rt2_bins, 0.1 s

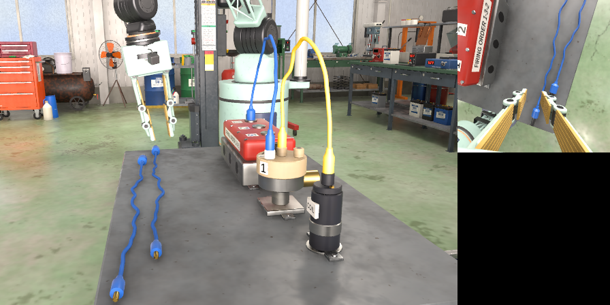R 537 -405 94, -4 14 -99, 11 -98 -15, 41. Camera 1737 -433 331, -95 18 -25, 19 98 -1

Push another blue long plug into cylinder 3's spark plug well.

0 116 125 126 121 133 121 196
